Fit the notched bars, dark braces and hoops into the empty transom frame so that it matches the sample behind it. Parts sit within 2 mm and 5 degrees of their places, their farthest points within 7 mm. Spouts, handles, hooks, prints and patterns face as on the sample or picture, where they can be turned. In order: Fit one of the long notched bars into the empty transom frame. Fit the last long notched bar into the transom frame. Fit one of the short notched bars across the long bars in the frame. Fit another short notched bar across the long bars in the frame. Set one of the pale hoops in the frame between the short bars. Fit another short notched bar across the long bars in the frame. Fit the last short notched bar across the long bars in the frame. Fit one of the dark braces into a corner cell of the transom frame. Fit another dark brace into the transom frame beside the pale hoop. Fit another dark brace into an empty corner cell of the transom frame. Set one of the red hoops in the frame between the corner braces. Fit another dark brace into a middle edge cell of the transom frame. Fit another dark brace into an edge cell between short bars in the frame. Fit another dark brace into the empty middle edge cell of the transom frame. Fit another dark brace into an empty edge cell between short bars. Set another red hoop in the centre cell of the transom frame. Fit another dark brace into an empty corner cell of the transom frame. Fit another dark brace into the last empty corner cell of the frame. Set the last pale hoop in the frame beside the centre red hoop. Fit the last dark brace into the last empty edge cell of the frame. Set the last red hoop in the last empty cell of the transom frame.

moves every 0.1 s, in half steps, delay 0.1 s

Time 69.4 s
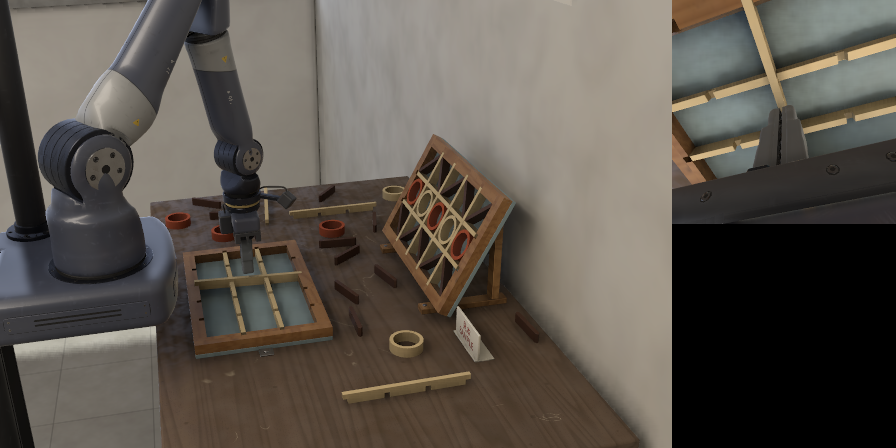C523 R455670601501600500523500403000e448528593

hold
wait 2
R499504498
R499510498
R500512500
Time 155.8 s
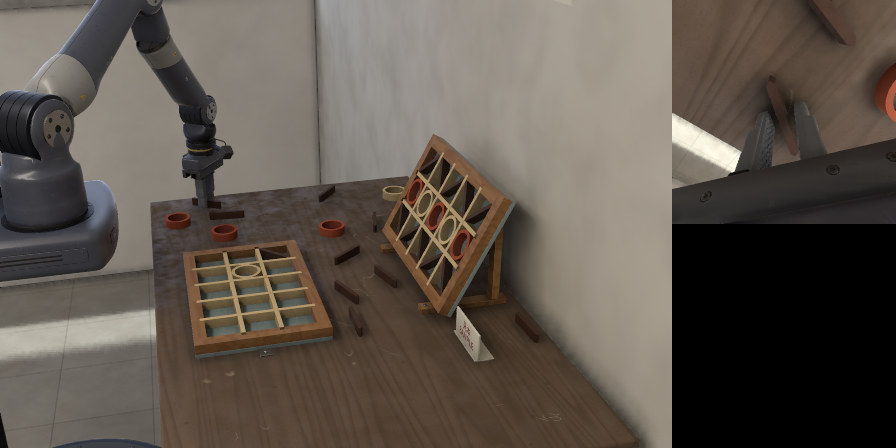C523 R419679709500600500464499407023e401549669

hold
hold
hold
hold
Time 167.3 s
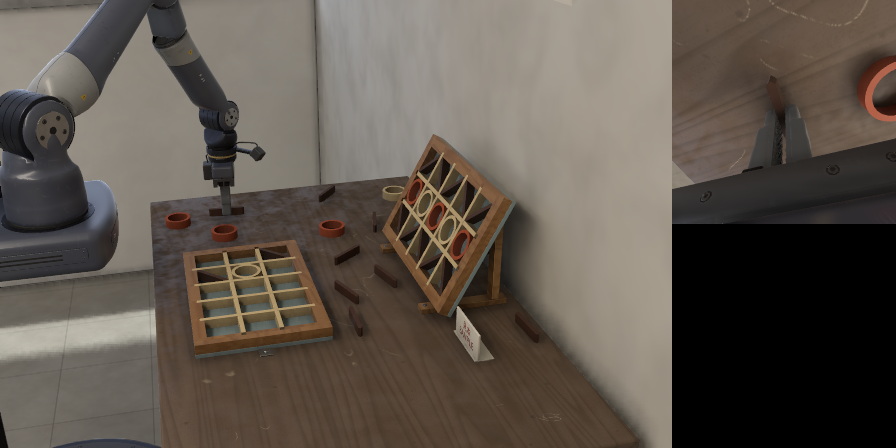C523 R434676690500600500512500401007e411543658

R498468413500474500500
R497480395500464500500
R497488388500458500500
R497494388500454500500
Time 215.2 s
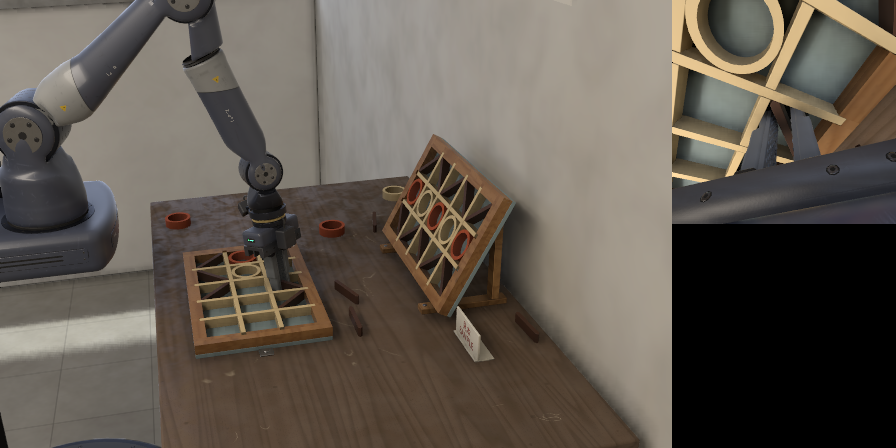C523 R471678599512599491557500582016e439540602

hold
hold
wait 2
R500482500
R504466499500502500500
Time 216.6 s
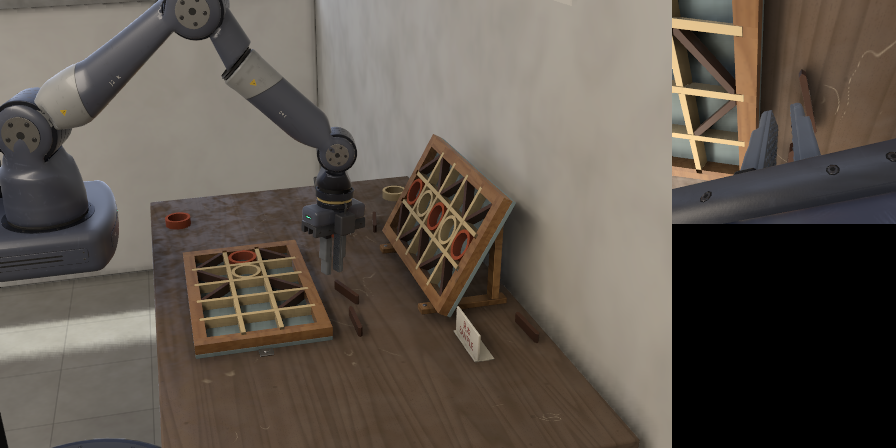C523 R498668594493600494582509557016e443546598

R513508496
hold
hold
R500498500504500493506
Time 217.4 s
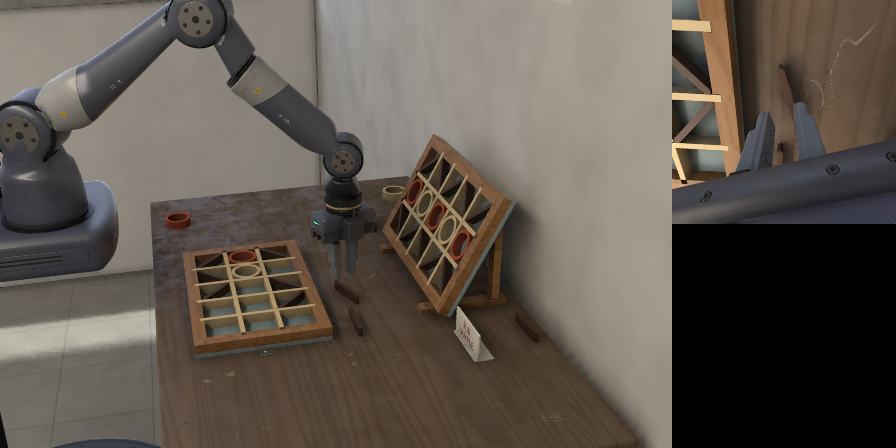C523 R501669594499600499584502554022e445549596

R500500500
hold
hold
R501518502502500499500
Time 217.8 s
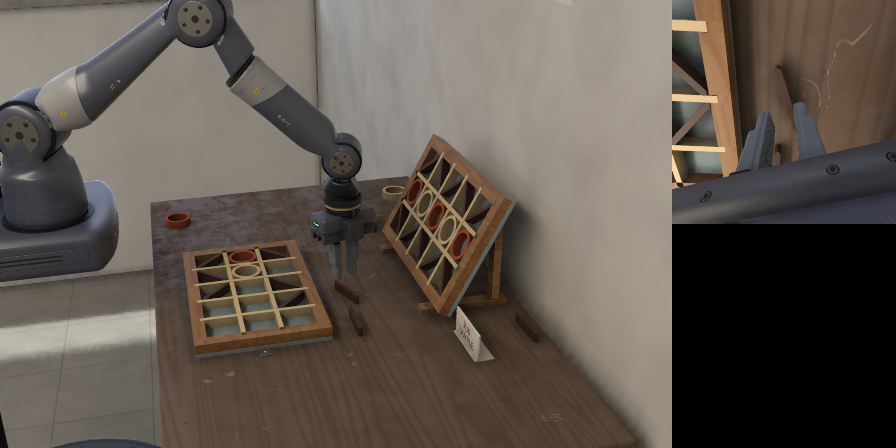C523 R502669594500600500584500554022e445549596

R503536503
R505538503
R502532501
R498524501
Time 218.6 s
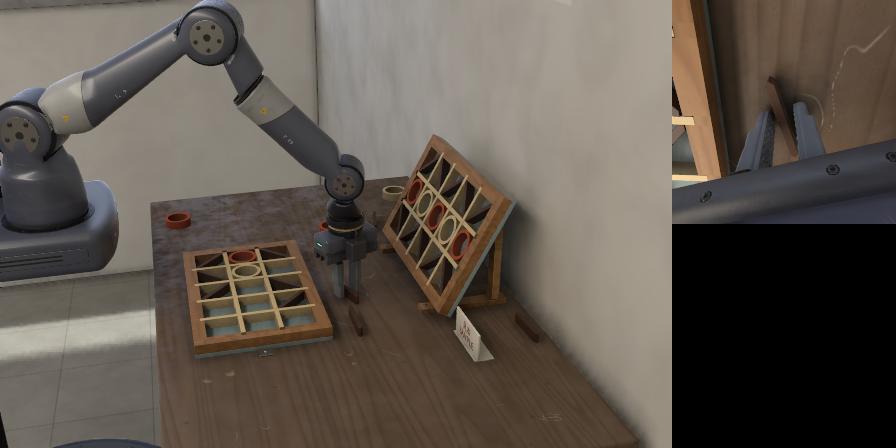C523 R503679595500600500584500554022e449556596

hold
R498498499500498500478
hold
R498498499500500500500
hold
R498498501
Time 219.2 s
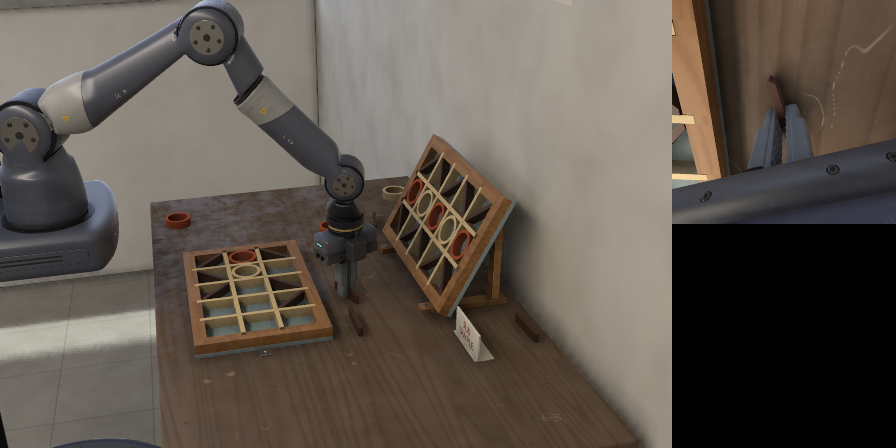C523 R503679595500600500584500555007e449556596

hold
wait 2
R498482499
R495464497500502500500
R479458493500514500500
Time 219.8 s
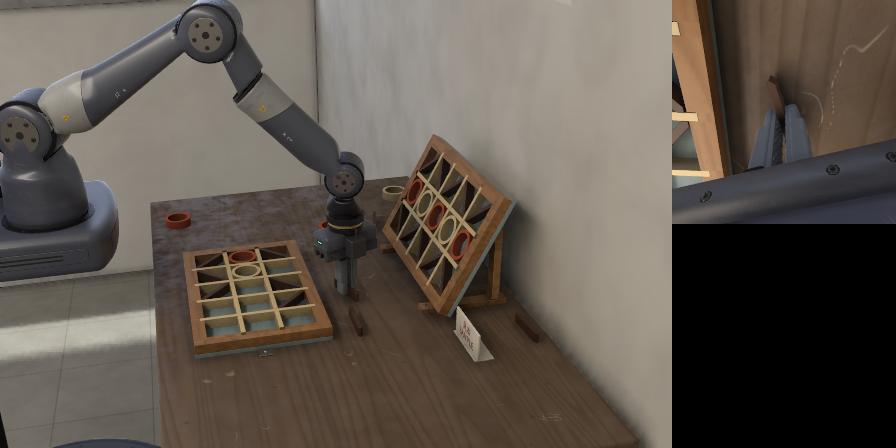C523 R503677595500600500584500554007e448555596

R461462486500528500500
R451472483500544500500
R449484481500556500500
R451492483500560500500
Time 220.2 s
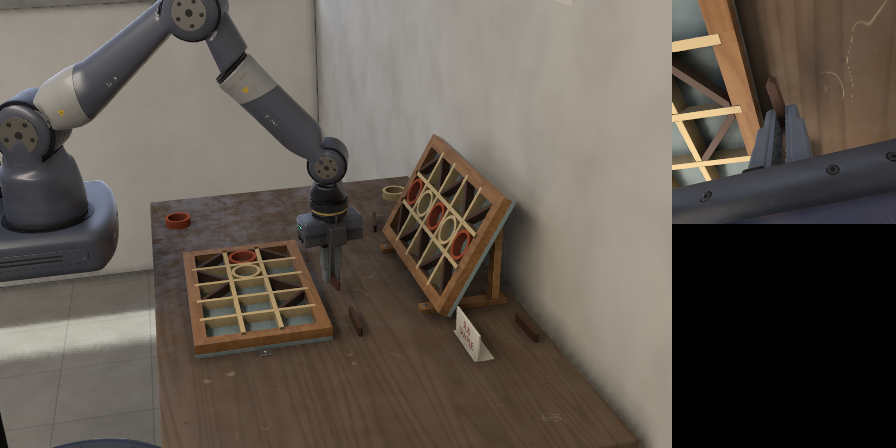C523 R494670592500600500595500531007e443546594

R452494485500560500500
R454494486501562502500
R456494485501562502500
R459496487500560500500
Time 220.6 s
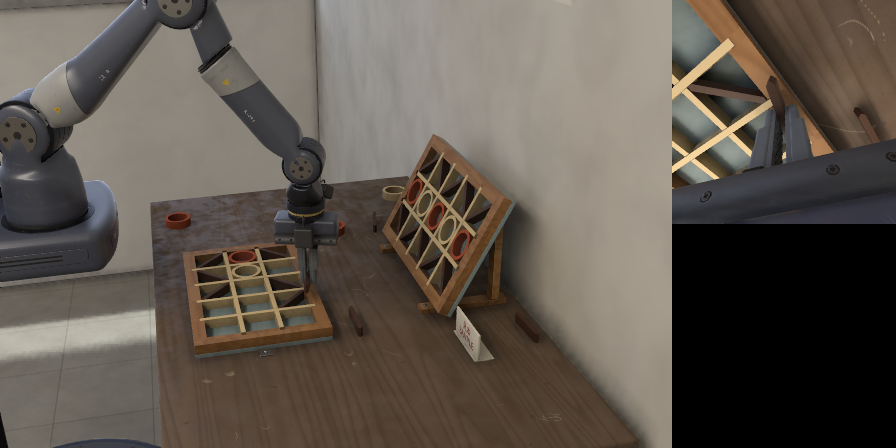C523 R484669588500600501599500484007e439541592

R459498487500562500500
R460498484500562500500
R461496486500560500500
R459498487500560500500
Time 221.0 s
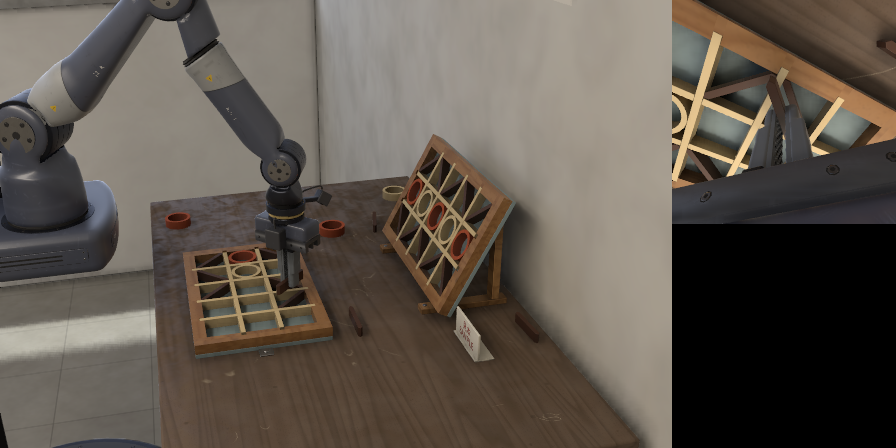C523 R476669585501600501581500442007e436537590

R459498487500562500500
R461498486501562502500
R461498486501562502500
R459500487500562500500
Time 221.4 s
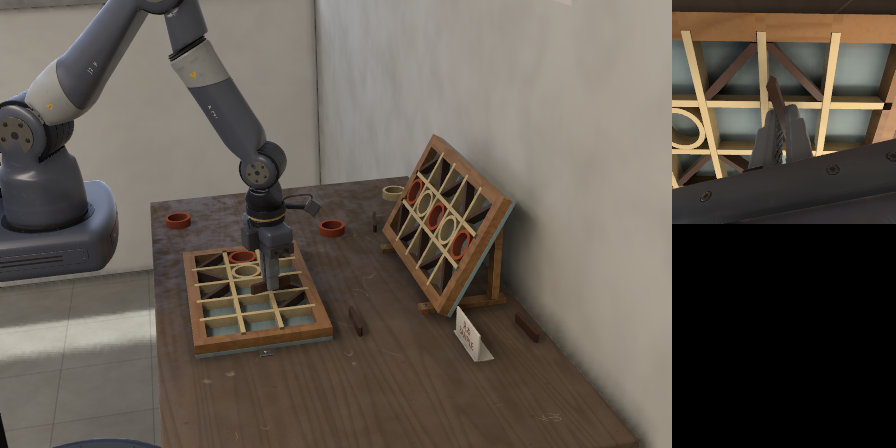C523 R467669582500600501546501411007e433534588

R459500487498562501500
R458500485498562501500
R456500483500562500500
R454502484500560500500
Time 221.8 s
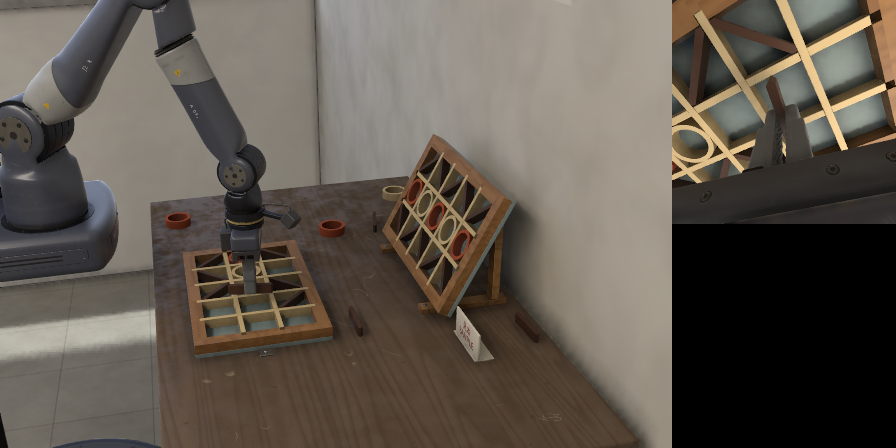C523 R458669579500600500500500400007e430532585

R452502485500560500500
R454504486500554500500
R461504486500544500500
R470506490500532500500
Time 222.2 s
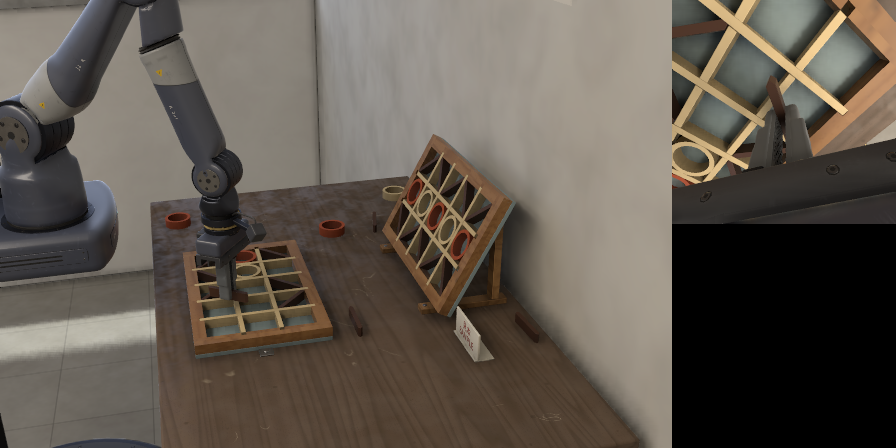C523 R448670575500600500459500409007e427530582

R479506493500520500500
R489504497500510500500
hold
hold
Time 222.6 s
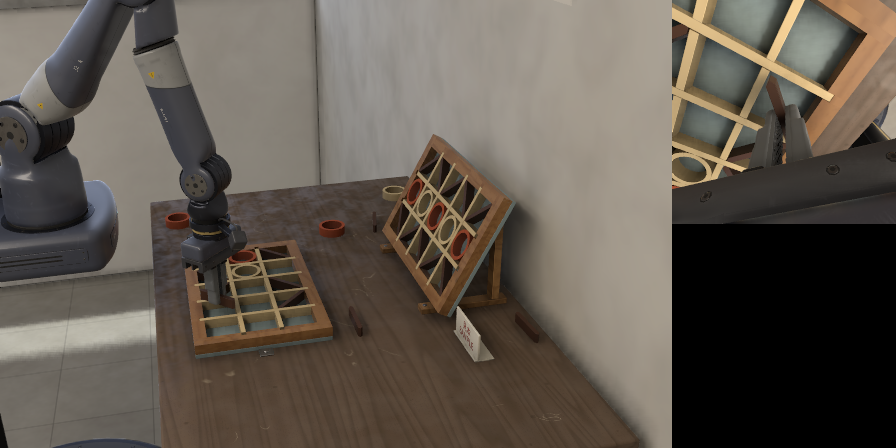C523 R445671574501600500447500415007e427530579

R500508500500500500500
R500514500
R500514500
R500510500
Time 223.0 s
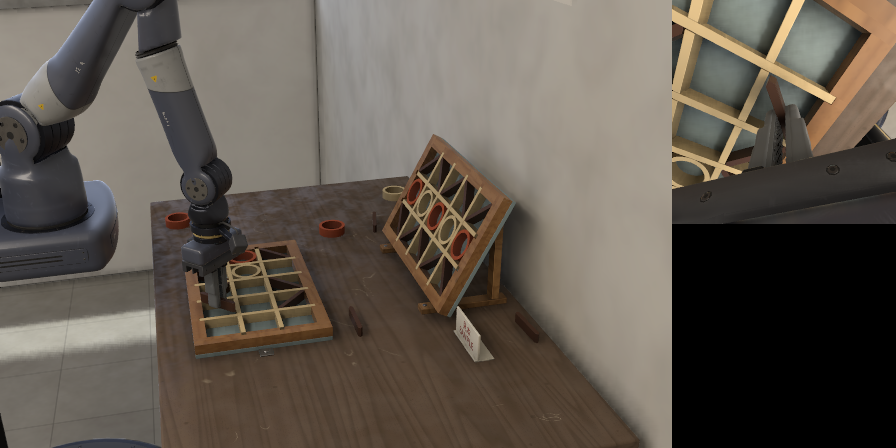C523 R445673574500600500447500415007e428532579

hold
hold
hold
R499504498500502500500
R499508498500506500500
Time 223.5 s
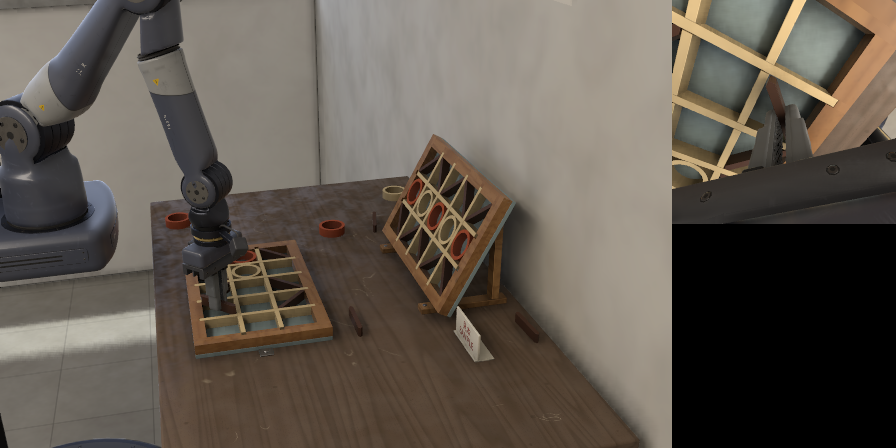C523 R445674574501600500447500415007e429533579

R498514501500508500500
R498518501500510500500
R498522501500508500500
R498524501
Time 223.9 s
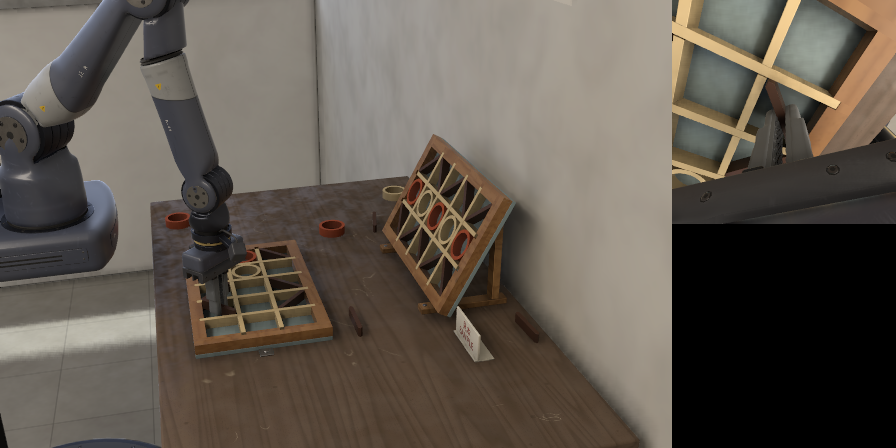C523 R445676574501600500443500418007e431535578

R498522501
R498516501
R498516501500500500500
R498516501500496500500
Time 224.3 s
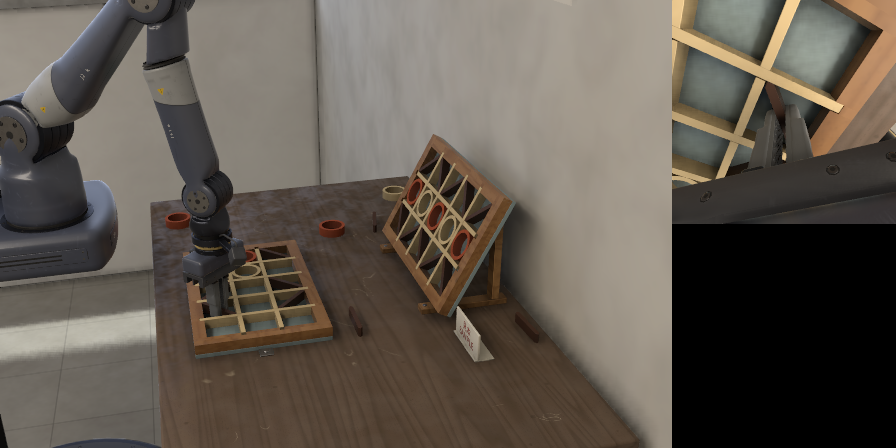C523 R445678574501600500443500418007e433536578

R498514501500500500500
R498510501500506500500
R498510501500508500500
hold
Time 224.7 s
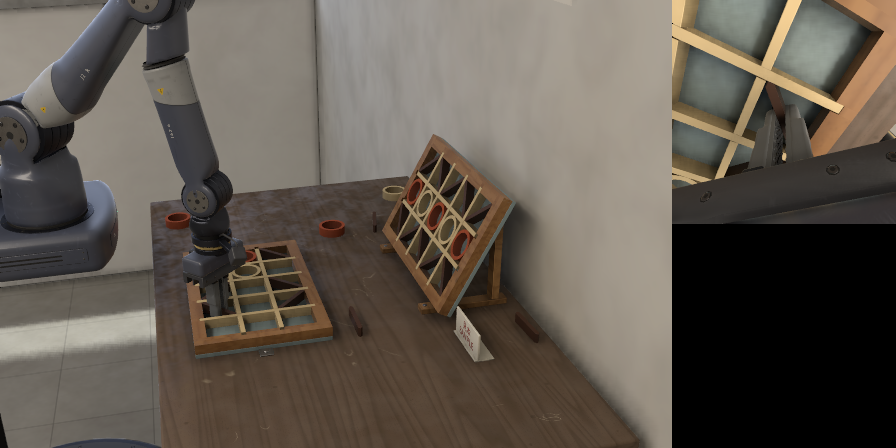C523 R445678574501600500444500417007e432536578

hold
R498504501500504500513
R498500501
hold
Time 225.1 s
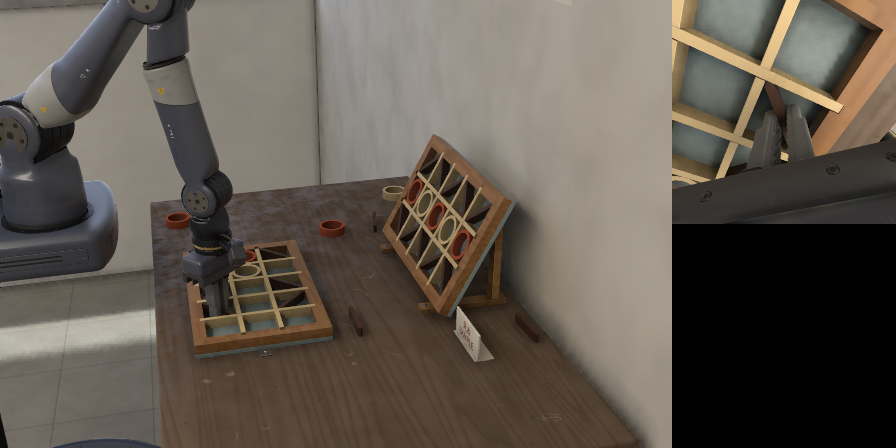C523 R445678574501600500443500418014e432536578

hold
hold
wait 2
R499482498
R499464498
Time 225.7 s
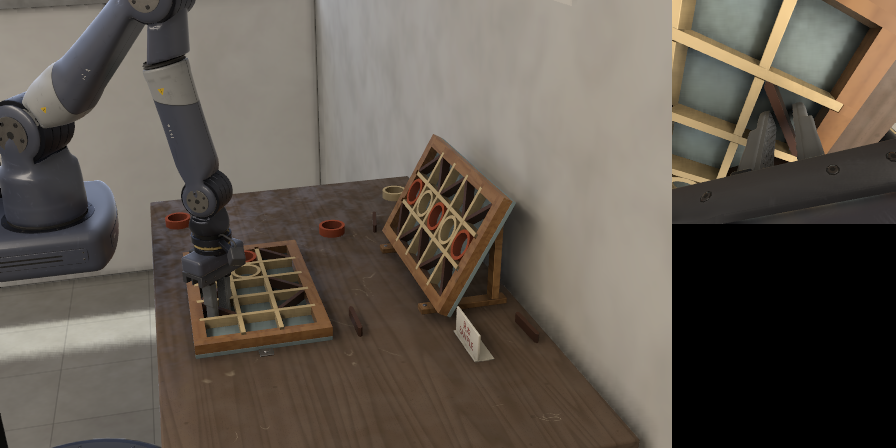C523 R445678574501600500442500419020e432536578

R498462501
R498472501
R500486500
R500494500
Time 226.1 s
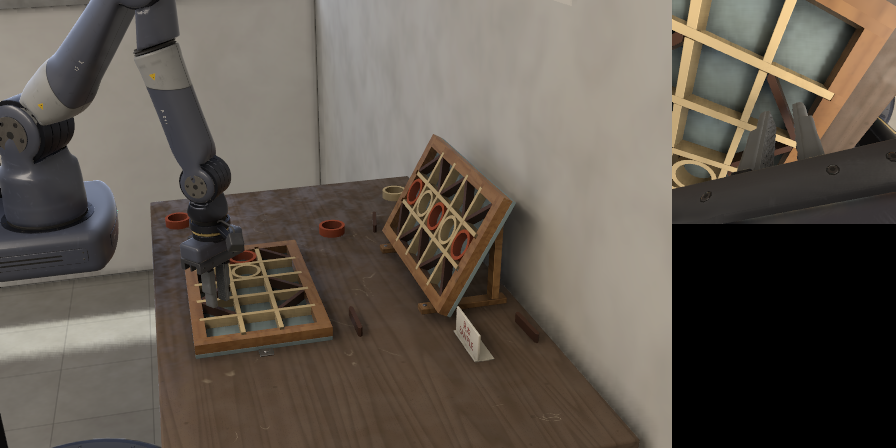C523 R445671574501600499442500419020e427530579

hold
hold
R498500501500512500538
R500498500500526500500
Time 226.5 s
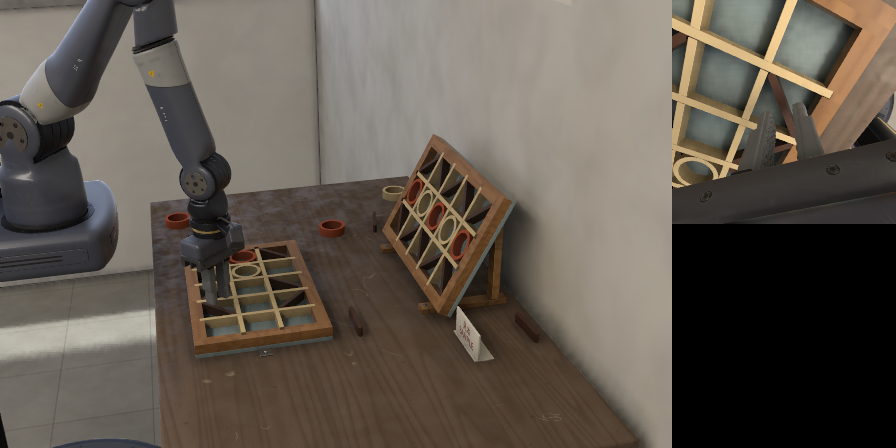C523 R445670574501600500442500419020e426530580

R498496501500540500500
R498494499500552500500
R496494501500558500500
R496496501502560499500
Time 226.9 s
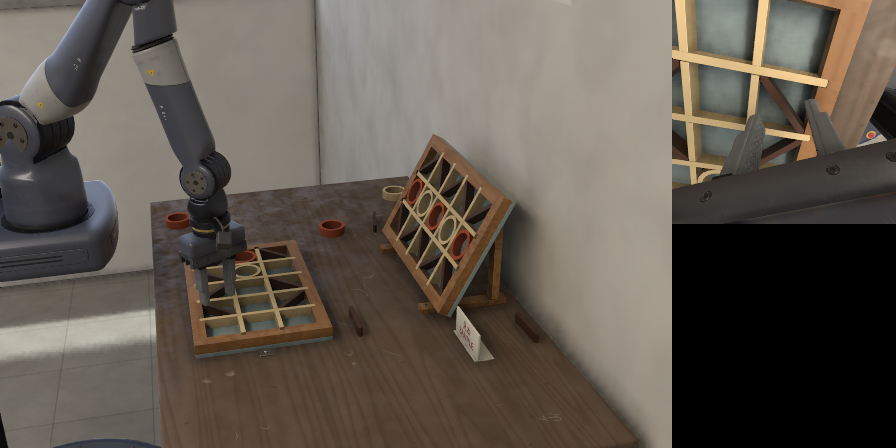C523 R445670574501600499421500439047e426529580

R496498501502562499500
R496498501500562500500
R495500504500562500500
R495502504500562500500
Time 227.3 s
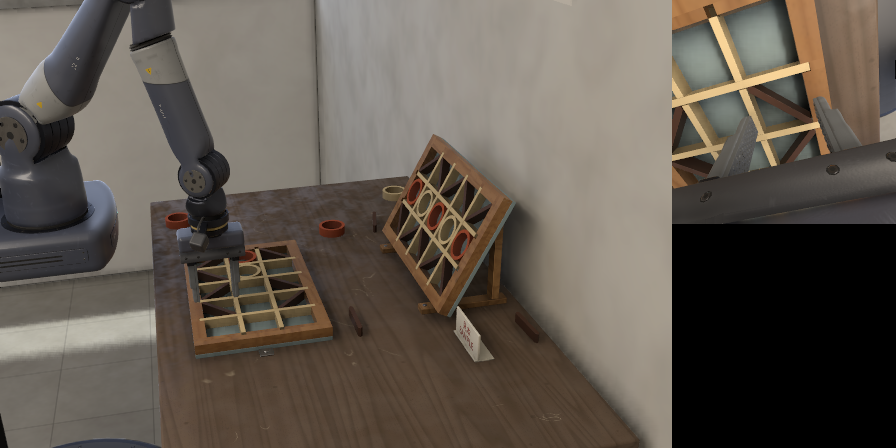C523 R444669574501600500402501481058e425529580

R496504501500562500500
R496504501502562499500
R496504501502556499500
R498502501500544500500
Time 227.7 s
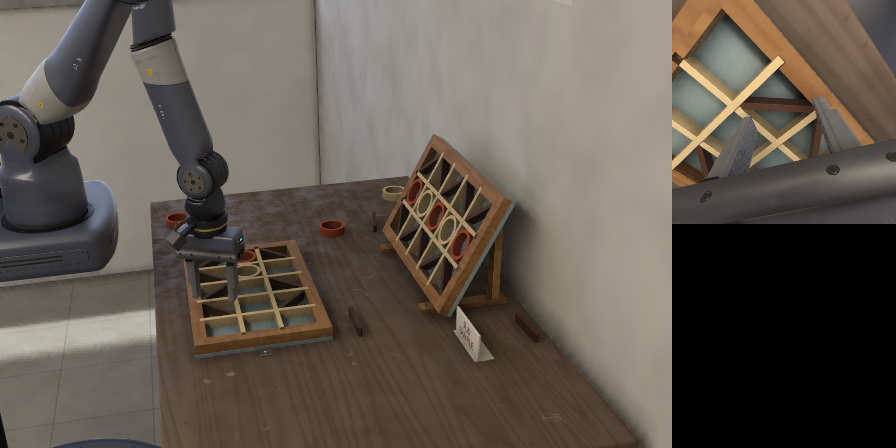C523 R444670575501600500404501528058e426529580

R498502501500532500500
R498502501500520500500
R500500500500510500500
R500500500
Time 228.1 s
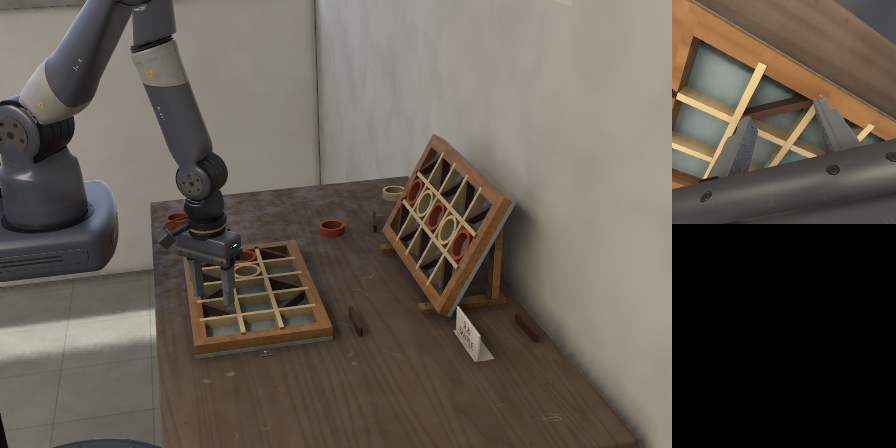C523 R443670575500600500415500552058e426530580

hold
hold
R498510499
R498522499
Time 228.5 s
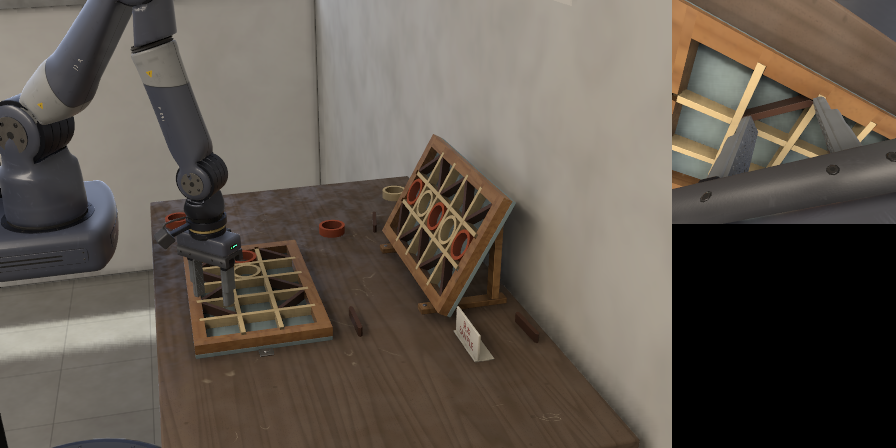C523 R443671575501600500415500553058e426530580

R498524501
R498520501
R500516500
R500520500
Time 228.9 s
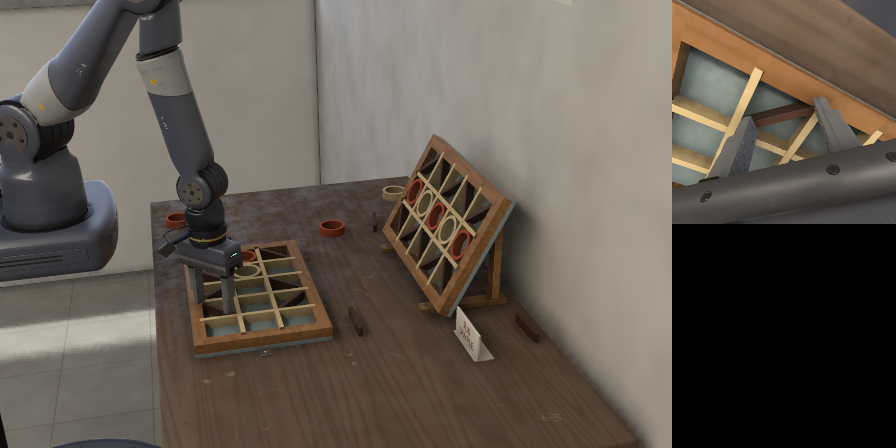C523 R443674575500600501415500553058e429533579

R499522502
R497522505
R498522507
R498520509
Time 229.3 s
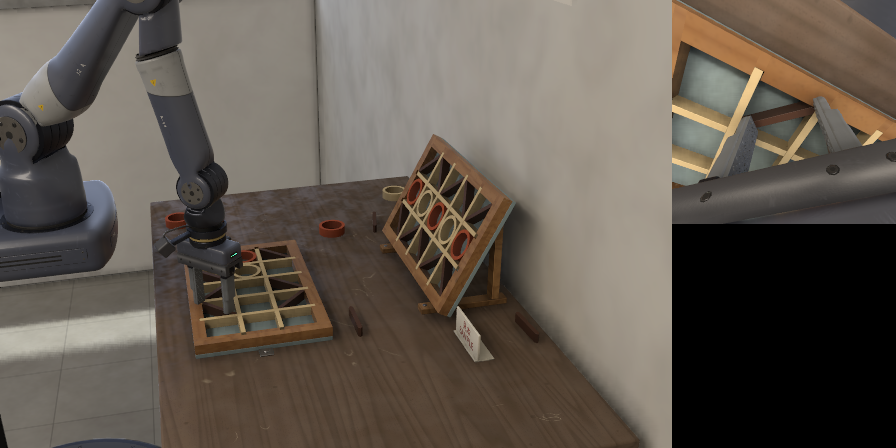C523 R443674575500600501415500553058e430533579

R498512507
R499502504
R498488501
R499476498
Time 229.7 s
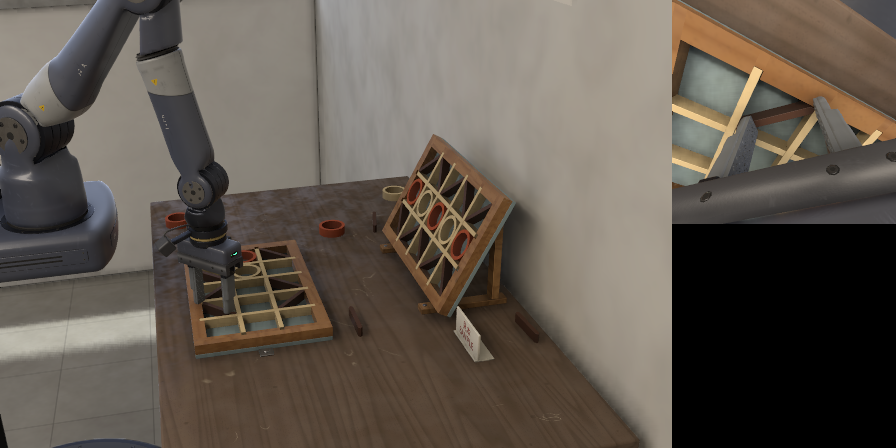C523 R443674575500600500415500553058e429533579

R499480498
hold
hold
hold
R493488519500496500460
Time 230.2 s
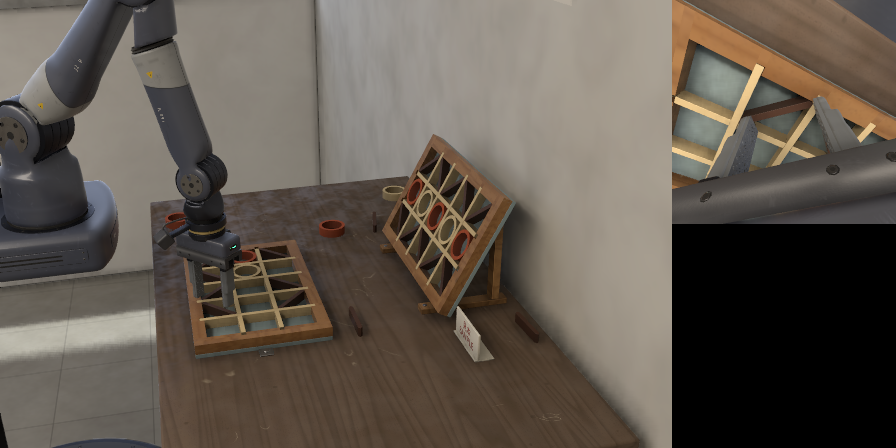C523 R443671575500600500415500553058e427530580

R485480542500492500460
R477480573500488500460
R469486596500482500468
R463492612500478500500
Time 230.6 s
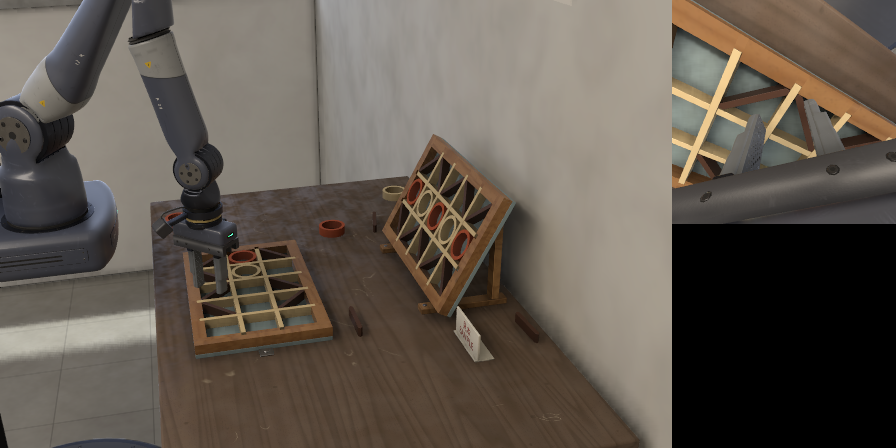C523 R440668584500600500413500548037e425527587

R461494619500476500500
R461496619500474500500
R459498620502474499500
R460500622502472499500
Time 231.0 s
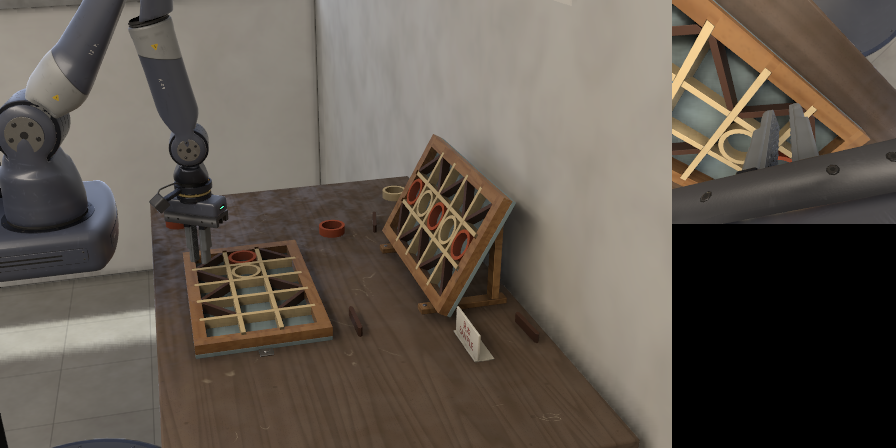C523 R432666609500600499405501532014e422524608

R460500622501470502500
R460500622501470502500
R462500621502472499500
R460502622502472499500
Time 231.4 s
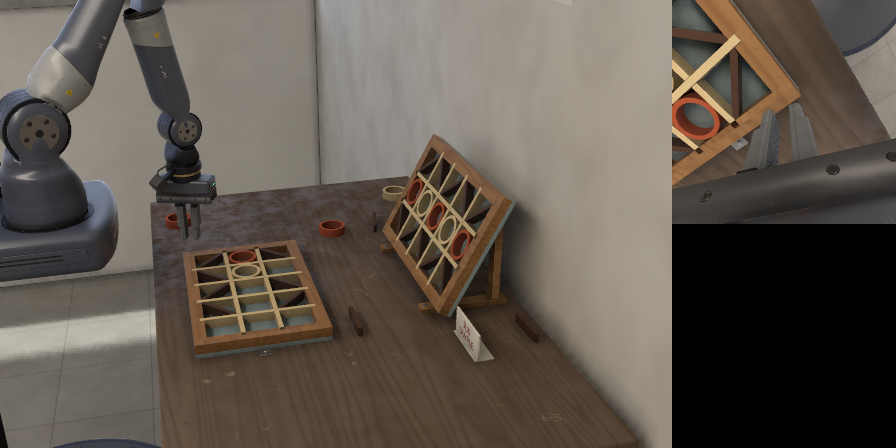C523 R423666635500600499401501511014e414524630

R460502622502474501500
R460504622502474501500
R464504616502476501500
R467506603501482502500
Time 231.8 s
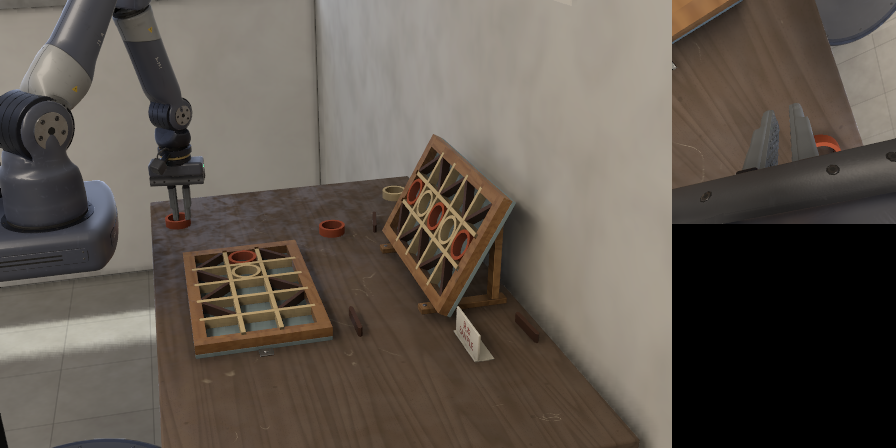C523 R414667662501600499400501490014e402527646

R473508587500486500500
R481510559502490499500
R488510539502494501500
R494506516
